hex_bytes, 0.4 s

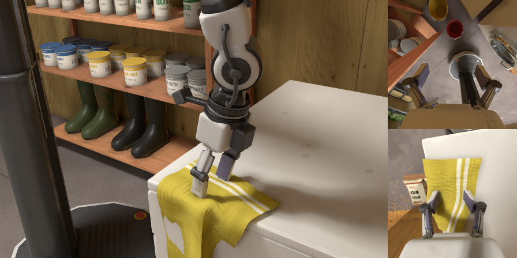R 15 390 587, -17 98 11, 65 3 76, 60. L 126 266 1431, 0 100 0, 16 0 -99, 96. Camera 1252, -2 44 90, 100 4 0

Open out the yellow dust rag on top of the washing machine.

8089178077677EB7AA6747FC8007FD800800800000
